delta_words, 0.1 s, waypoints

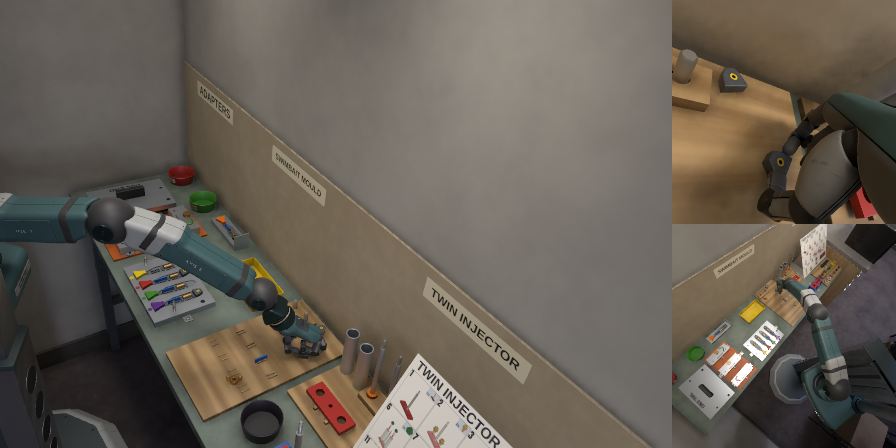R 39 1052 931, 0 100 -1, 100 0 0, 11, tips 18 28 106, 18 65 108, 6 43 64. Base. Camera 1069, 7 57 82, 99 -12 0

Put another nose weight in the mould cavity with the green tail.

R left 2 down 2 tipaway 8 cw 11 tipright 1 close 11t500504498i501494497m500500499 B500500500
